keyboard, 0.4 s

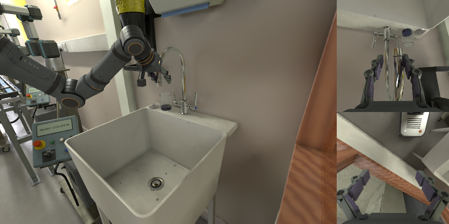R -340 8 -120, 0 100 0, 12 0 99, 106. L -35 134 665, 30 66 69, -92 0 40, 48. Camera 1227, -2 40 92, 100 6 0

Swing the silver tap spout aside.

L> d62 s24 i3 q5 l1 x15
